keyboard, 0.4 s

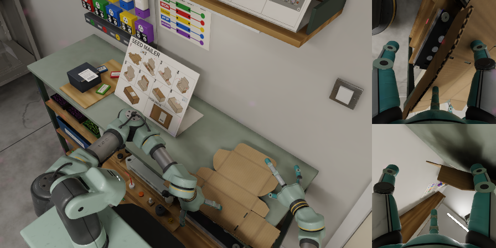R 333 1015 722, -26 15 95, -97 1 -26, 142, tips 0 -82 147, 73 42 146, -71 41 147. L 42 1106 640, 21 95 24, -33 -16 93, 142, tips 0 84 146, 71 -41 147, -76 -38 145. Base. Camera 1106, 0 72 69, 100 0 0

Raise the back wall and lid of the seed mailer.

R> d11 r2 w7 k9 e3 j10 index -2 0 0 L> a1 x6 thumb 0 -3 0 middle 4 -1 1
